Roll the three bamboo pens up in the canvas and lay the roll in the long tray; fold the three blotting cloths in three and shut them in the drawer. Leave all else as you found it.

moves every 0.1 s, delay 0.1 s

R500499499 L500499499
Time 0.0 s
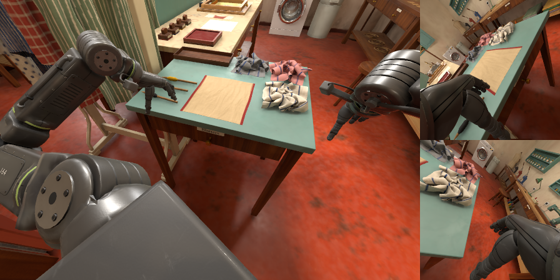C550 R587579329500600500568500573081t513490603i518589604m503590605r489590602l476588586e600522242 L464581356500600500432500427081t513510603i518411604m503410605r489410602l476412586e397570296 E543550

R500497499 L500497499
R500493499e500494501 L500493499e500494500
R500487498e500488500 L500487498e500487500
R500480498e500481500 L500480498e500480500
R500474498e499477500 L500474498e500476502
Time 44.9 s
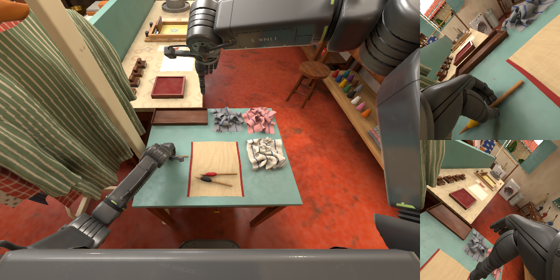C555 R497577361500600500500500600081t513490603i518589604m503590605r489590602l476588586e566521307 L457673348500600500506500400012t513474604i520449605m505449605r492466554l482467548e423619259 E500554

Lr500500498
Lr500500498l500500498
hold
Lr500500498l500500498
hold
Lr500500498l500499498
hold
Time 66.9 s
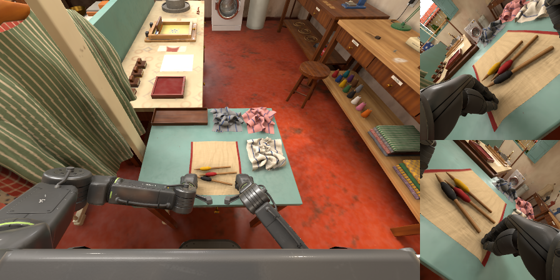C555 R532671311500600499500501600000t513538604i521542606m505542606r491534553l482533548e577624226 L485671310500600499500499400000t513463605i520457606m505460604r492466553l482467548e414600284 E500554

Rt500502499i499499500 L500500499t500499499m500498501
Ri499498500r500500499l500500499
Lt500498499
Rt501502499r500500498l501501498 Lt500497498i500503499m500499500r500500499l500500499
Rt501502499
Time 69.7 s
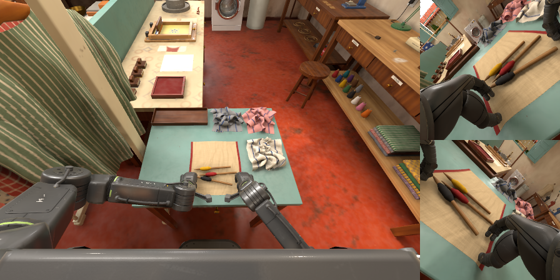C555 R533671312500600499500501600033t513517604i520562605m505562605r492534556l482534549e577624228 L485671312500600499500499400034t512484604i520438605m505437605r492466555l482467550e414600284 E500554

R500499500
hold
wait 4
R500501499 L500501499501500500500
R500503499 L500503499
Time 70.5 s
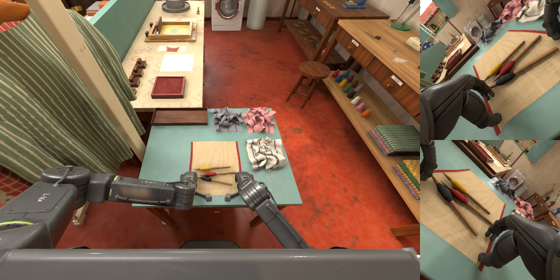C555 R533671312500600499500501600033t513517604i520562605m505562605r492534556l482534549e577624228 L485671312500600498500498400034t512484604i520438605m505437605r492466555l482467550e414599285 E500554

R500504499 L500504499501500499500
R500504499 L501504499
hold
R500501499
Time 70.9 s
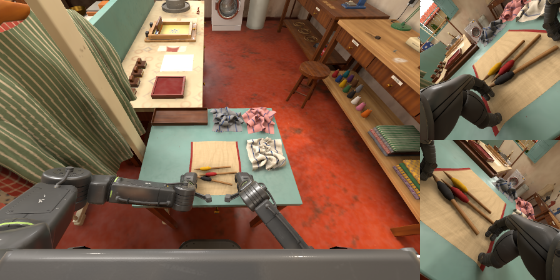C555 R533672312500600499500501600033t513517604i520562605m505562605r492534556l482534549e577624228 L485672312500600499500499400034t512484604i520438605m505437605r492466555l482467550e414600284 E500554

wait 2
R500500499 L500500499
R500502499 L500501499
R500503499 L500502499
R500504499 L500503499
L500504499
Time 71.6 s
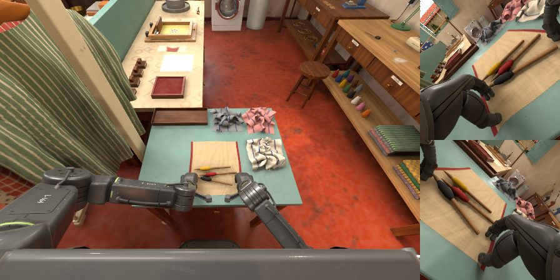C555 R533672313500600499500501600033t513517604i520562605m505562605r492534556l482534549e577624228 L485673312500600499500499400034t512484604i520438605m505437605r492466555l482467550e414600284 E500554

Ri500501500 L500503499m500501500
R500503499m501501500 Li501500500
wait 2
Rm500501501 L500502499t501500501
Rm500501501
Lm500500501
Rt500500501i500501501
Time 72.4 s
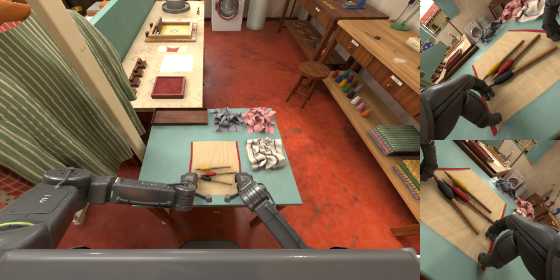C555 R533673313500600499500501600033t512516604i520562605m505562605r492534556l482534549e577624228 L485673313501600499500499400033t512483604i520438605m505438605r492466555l482467550e414601284 E500554

hold
Rm500501501
Rt501500500i500502500
Rt501506499i500497500m500498500l501499501 Lt501498500m500501500
Rt502517496i499491498m500493498r500500498l501500499 Lt501487497i499506499m500506498r500500499
Rt503527492i499486497m499488496l500500498 L499502499499500500500t502476493i498511498m500511497r500500497l500500498
R500502499t503527489i499485495m499487495r500500497l500500498 L499502500t503470489i498515496m499514495
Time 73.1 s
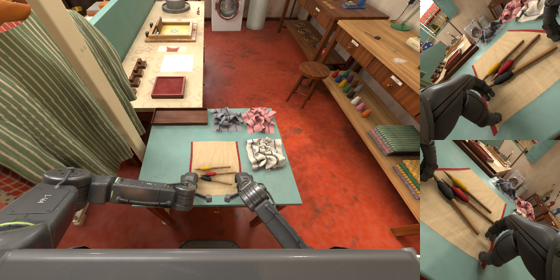C555 R533673313500600499500501600025t513522604i520560605m505560605r492534555l482533550e577624228 L485673312501600499500499400030t512481605i520439605m505440605r492466555l482467550e415600284 E500554

Rt502518492i499489497m500490497l500500498 Lt503478491i499512497m499511496
R500501498i499492498m500493499r500500498l501501498 L500501499t502488495i499509498m500508498r500500498l500500498
R500502498t501509496i499491498r500500498 L500501498i499508498m500506499r500500498
Rt501510495i499490497m500494498r500500498l500500498 L500502499t501490496i499509497m500506498r500500498l501500498
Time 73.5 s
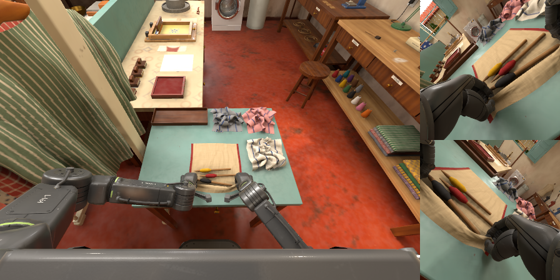C555 R533673313500600499500501600000t515541598i519550603m505549602r492534552l482534547e577624228 L485673312501600498500498400000t514459598i519449603m505452601r492466552l482467547e414600284 E500554

Rt500508497i499491498m500495498r500500498l500500498 Lt501492497i499509498m500506498r500500498l501499498
R501503499t500503500i499494499m500498500r500500498 Lt500497500i500506499m500503500r500500498
Rt499499502i499496500m500499501r500500498l500500498 L500503499t500501502i500504500m500501501r500500498l500500498
Rt499497502i500497500m500500501r500501498l500501498 Lt499503503i500503500r500499498l500500498
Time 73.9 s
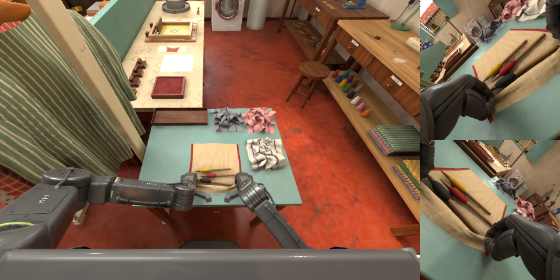C555 R533673313500600499500501600000t515540599i519549604m505548603r492534550l482534545e577624228 L485673313501600499500499400000t514459599i519450604m505453603r492466550l483466545e414600284 E500554

Rt500505499i499493498m500496499l500501499 L501503499t500495498i499507498m500504498
Rt502516493i498488496m499491496 Lt502485492i498511496m500509495l500499500
R500503498t502519490i498488495m499490495r500501499 Lt502482490i498512495m500510495r499499500l500499500
Ri498488495 L500502498
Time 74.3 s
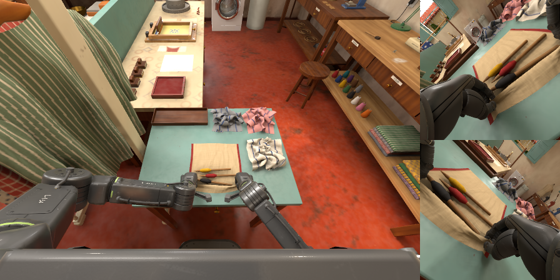C555 R533673313499600499500501600000t514538601i519548604m505547604r492534548l482535543e577624228 L485673313501600499500499400000t514461601i519451604m505453603r492466548l482466543e415601284 E500554

Rt503519490i498487495m500490495 Lr499499499
Rr499501499 Li499513495m498510495r500499499
hold
Rm500489495 Lt502482490
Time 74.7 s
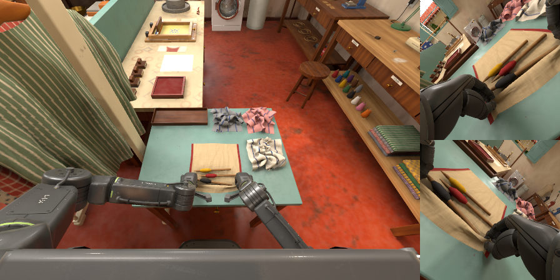C555 R533673313499600499500501600000t513539601i519547604m504547604r492535547l482535543e577624228 L485673313501600499500499400000t514461601i519451604m507454603r491465547l482465543e414600284 E500554

hold
Rt503520489 Lt502481490
R501502498i498487494 L500501499
R501500499 L501499499
R501497499 L501496499500500501500m499510495
R500494500 L501492500
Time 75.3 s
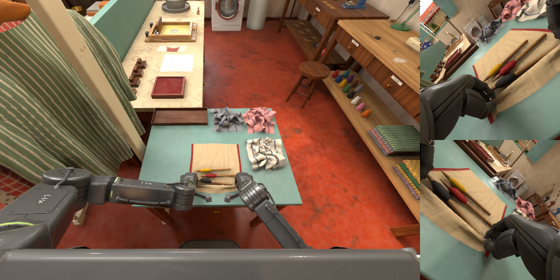C555 R533673313500600499500501600000t513539602i520546604m505547604r491536547l482535543e577624228 L485673312501600498500498400000t515461601i521452604m505455603r492464547l482465543e414600284 E500554

R500490500i497487495 L500489501
R500489500m500489494 L500488502i496513495
R500489501500500499500 L500489502
R500490502499500499500t503521489 L500490503
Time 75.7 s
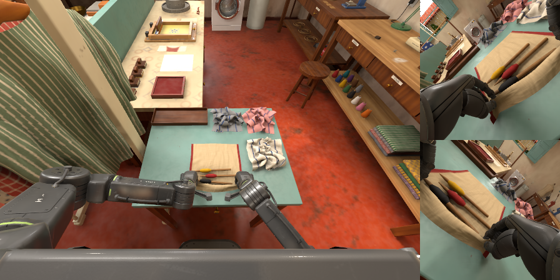C555 R533670313500600499500501600000t514539602i521546605m506547604r491536547l482535543e577624228 L485669313500600499500499400000t515460601i520451605m503458602r492464547l482465543e414600284 E500554

R500491504m498488494 L500491504i497514494
R500491506499500500500 L500491506499500500500
R500491507499500500500i495487494 L500491507
R500492508498500500500 L500491508
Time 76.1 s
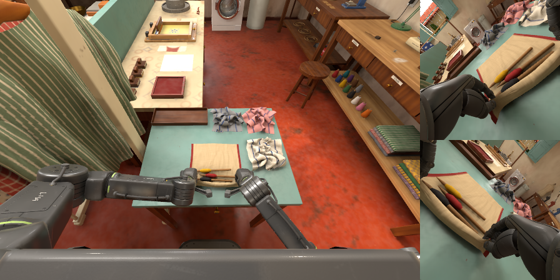C555 R533667314501600498500502600000t514539602i521546605m505547604r491536547l482535543e577624230 L485666315500600498500498400000t514460601i519451605m503458602r492464547l482465543e413598285 E500554

R500493509t503521488 L500493508499500500500
R500495509498500500500i499485494 L500495509498500500500
R500496510498500500500 L500496510497500500500
R500497510497500500500 L500497510497500500500e502493508
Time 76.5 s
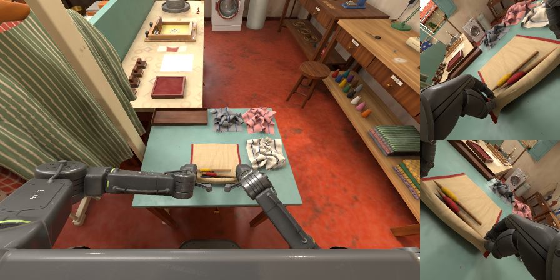C555 R533664318501600495500505600000t513539602i521545605m504547605r491536547l482535543e576625234 L485664318500600496500496400000t514460601i519451605m503458602r492464547l482465543e413597287 E500554

R500498510497500500500t504522488i494488494m500487493 L500498510497500500500
R500498511497500500500i493490495 L500498510497500500500t502482490
R500499511497500500500 L500498511
R500498511i495488494 L500499511497500500500
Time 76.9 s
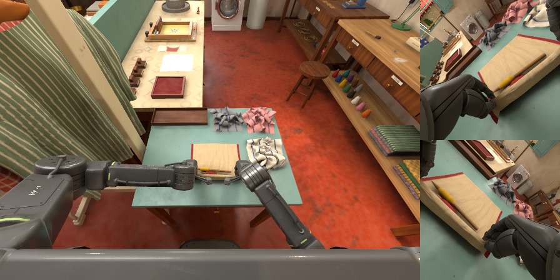C555 R533664321501600492500508600000t512540602i521545605m504547605r491536547l482535543e575625238 L485663321500600492500492400000t514460601i519451605m503458602r492464547l482465543e414594289 E500554

R500499510497500500500i497486493 L500499511497500500500
R500500510497500500500 L500500511497500500500
R500501511497500500500i495487494 L501500510497501500500
R500501511497500500500 L500501510497500500500
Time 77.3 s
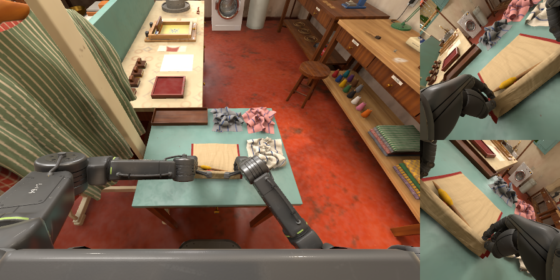C555 R533664325501599488500512599000t512540602i524543604m505547605r491536547l482535543e573625243 L485663325500599489500489401000t514460601i519451605m503458602r492464547l482465543e414593290 E500554

R500502511497500500500 L500502510497500500500
R500502510497500500500 L500503510497500500500
R500503509497500500500i497485493 L500503510497500500500
R501502507 L500502508
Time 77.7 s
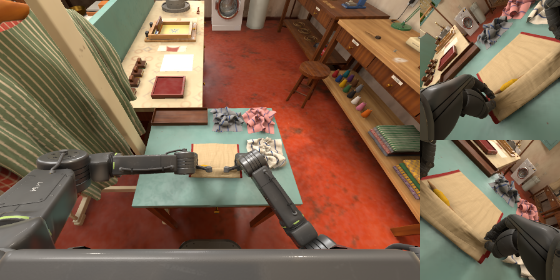C555 R532664329501599484500516599000t512540602i519546605m504547605r491536547l482535543e572625248 L485664329500599485500485401000t514460601i519451605m503458602r492464547l482465543e416592292 E500554

R501502505498500500500 L500501505498500500500
hold
L500500500
hold
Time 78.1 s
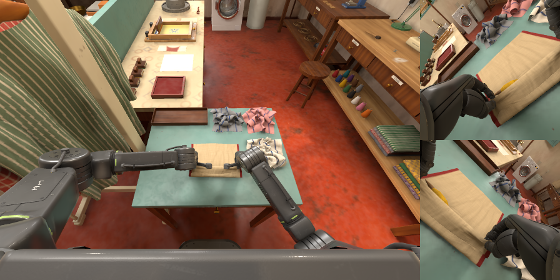C555 R533665331501598482500518598000t511540602i518546605m504547605r491536547l482535543e571625251 L485665331500598482500482402000t514460601i519451605m503458602r492464547l482465543e417592293 E500554

hold
R500499501501500501500 L500500501501500500500
R500498503503500501500t504514493i500489495m500490495r500500501l500500501 L500499502502500500500t501489494i499511496m501504498r500500501l500501501
R500498504t502497500i501501499m501501499r500499503l501498503 L500499504503500500500t499505501i500501499m502495501r500501503l500501503
R500498504503500500500t501491502i501502500m501502500r501498507l501498506 L500499504503500500500t498511503i500499500m502493503r500501505l500501504
R500499504503500500500t500483503i500509500m501508500r500499504 L500499504t497519503i500492500m502485503r500501504l500501503
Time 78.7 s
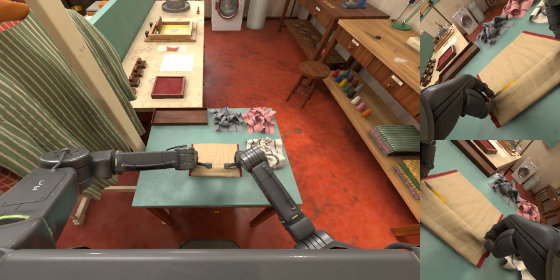C555 R533665332500599484500516599000t512540602i520546605m504547605r491536548l482535543e571625251 L485665332500599484500484401000t515460601i520451605m503457602r492464548l482465544e417592293 E500554

R500499504t500487503i500505500m501504501 L500499504502500500500t498513503i500496501m501492502
R500499504503500500500t500489501i500508500m500507500r500500502 L500499504503500500500t499511501i500493500m501492500r500500502l500500501
R500498504t500498500i500502500m500502500l500500501 L500499504t500503500i500498500m500498500l500500501
R500498504503500500500t500494500i500506500m500506500r500499502l500500501 L500499503503500500500t500506500i500493500m500494500r500500502
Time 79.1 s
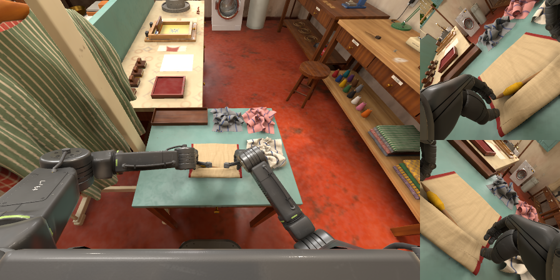C555 R533665334500599487500513599016t512524605i520553605m505553605r491534553l482533549e571625251 L485665334500599487500487401019t512476605i520445605m505445605r492466552l482467547e417592293 E500554

R500499504t500499500i500502500m500502500 L500498504t501501500i500498500m500498500r500500502l500500501e502497503
R500499504503500500500t500493500i500507500m500507500r500500501 L500499504503500500500t500506500i500494500m500494500l501500501
R500499504t500498500i500502500m500502500 L500499504t500502500i500499500m500498500
R500499504503500500500t500493500i500506500m500507500 L500499504503500500500t500507500i500493500m500493500r500501501l501500501
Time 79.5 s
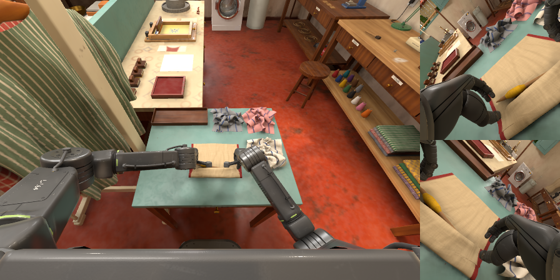C555 R533665335500599490500510599025t512521605i520558605m505558605r492533555l482533550e571625251 L485665335500599490500490401028t513480604i520441605m506440605r492465555l482467549e417592293 E500554

R500499504t500498500i500501500m500501500 L500499504t500502500i500498500m500498500
R500499504503500500500t500494500i500506500m500506500 L500499504503500500500t500507500i500493500m500494500
R500499504t500498500i500502500m500501500 L500499504t500502500i500499500m500499500l500501501
R500499504503500500500t500493500i500507500m500507500 L500499504502500500500t500507500i500494500m500494500
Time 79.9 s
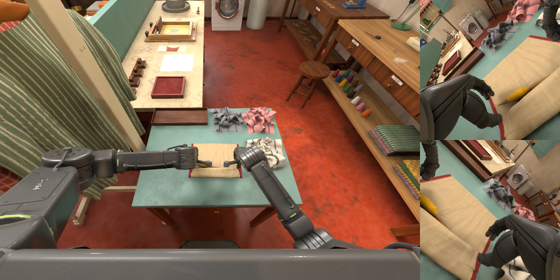C555 R533665337500600492500508600034t512516605i520563605m505563605r492534555l482533550e570625252 L485665337500600492500492400037t512485604i520436605m506436605r492466556l482467549e418592293 E500554

R500499504t500498500i500501500m500501500 L500498504502500500500t500502500i500499500m500498500
R500499504503500500500t500494500i500506500m500506500 L500499504503500500500t500507500i500493500m500493500
R500499504t500490500i500510500m500510500 L500499503t500509500i500491500m500492500
R500499502502500500500 L500499502502500500500i500492500
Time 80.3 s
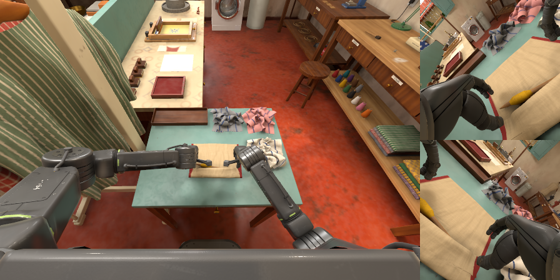C555 R532664339500600495500505600044t512511605i520567605m505567605r492534555l482533550e570625252 L485664339500600495500495400046t512490605i520432605m506431605r492466556l482468550e418592293 E500554

Ri500506500m500506500
hold
hold
hold
R503499498503500500500 L498500497503500500500
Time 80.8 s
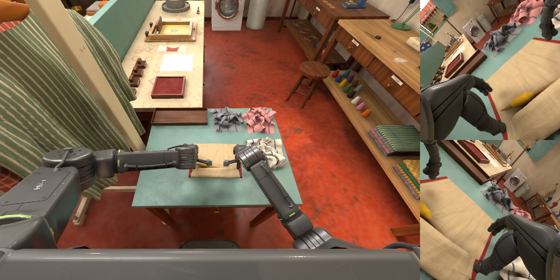C555 R532664340500600497500503600063t512501605i520577605m505577605r492534555l482533550e570625252 L485664340500600497500497400063t512499605i520423605m506423605r492466556l482468550e418592293 E500554

R505499497507500500500 L495500495507500500500
R508499495511500500500 L492500492511499500500
R508499493514500500500 L491499491514499500500
R507500494514500500500 L493500492514500500500
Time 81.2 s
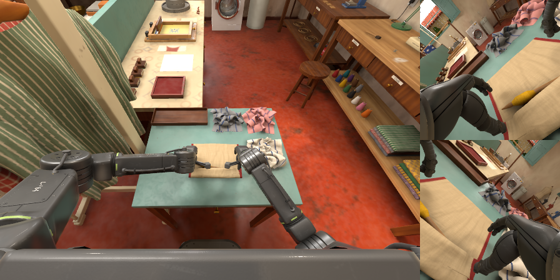C555 R533664340500600501500499600064t512501605i520577605m505577605r492534555l482533550e572625249 L484664339500600501500501400063t512499605i520423605m506423605r492466556l482468550e416593291 E500554

R504500496511500500500 L496501494511500500500
R502502498 L499502497
R501503499503500500500 L500503499503500499500e501501500
R500505500 L500505500
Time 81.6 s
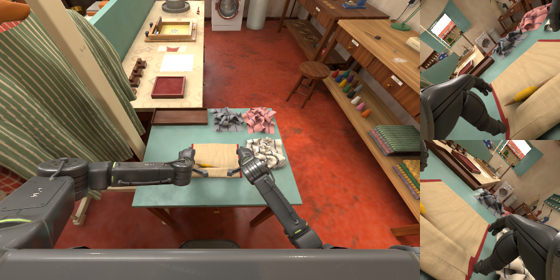C555 R536664339500599516500484599064t512501605i520577605m505577605r492534555l482533550e574625243 L482665338500599517500517401063t512499605i520423605m506423605r492466556l482468550e414596288 E500554

R500506499 L500506499
R500508499e501499502 L500508498500500500500
R500509499 L500509498
R500508499 L500508499
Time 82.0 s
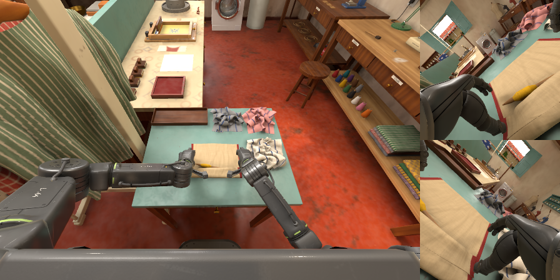C555 R536666339500598517500483598064t512501605i520577605m505577605r492534555l482533550e573625242 L482667338500598518500518402063t512499605i520423605m506423605r492466556l482468550e415596288 E500554

R500507499 L500507499
R500504499
hold
hold
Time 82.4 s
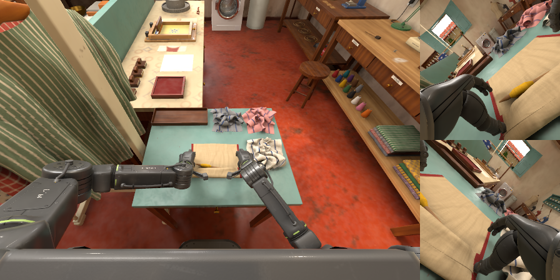C555 R536669339500598517500483598064t512501605i520577605m505577605r492534555l482533550e573625242 L482669337500598517500517402063t512499605i520423605m506423605r492466556l482468550e416598287 E500554

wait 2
L500500500
R500500499
hold
R500501500 L500500499
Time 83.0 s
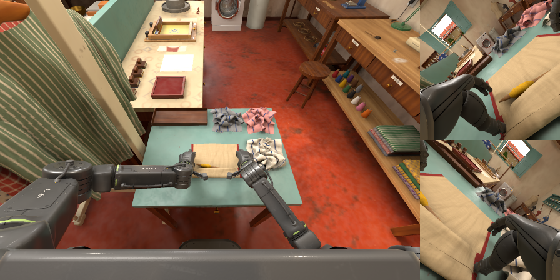C555 R536670339500598517500483598064t512501605i520577605m505577605r492534555l482533550e573625242 L482670338500598517500517402063t512499605i520423605m506423605r492466556l482468550e416598287 E500554

R500501501 L500500501
R500501503 L500501503
R500500505 L501501505
R500500505 L500501505
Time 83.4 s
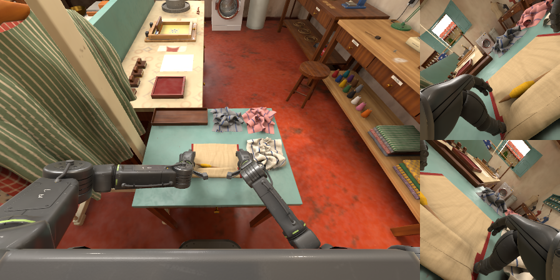C555 R536670340500598517500483598064t512501605i520577605m505577605r492534555l482533550e573625243 L482670338500598517500517402063t512499605i520423605m506423605r492466556l482468550e416598288 E500554

R500500505 L500500505
R500501505 L500500505
R500500505 L501500505
R500500505 L500500505
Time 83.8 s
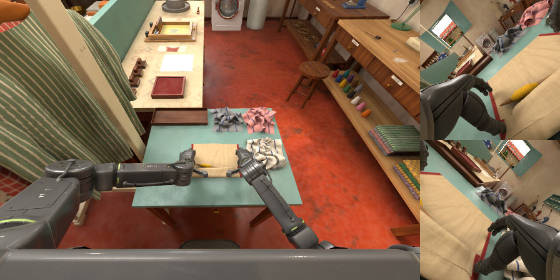C555 R536671342500598517500483598064t512501605i520577605m505577605r492534555l482533550e573625245 L482670340500598517500517402063t512499605i520423605m506423605r492466556l482468550e417598288 E500554

R500500505 L500500505
R500500505 L500500505
R500500503
Rt501501500 L500500501
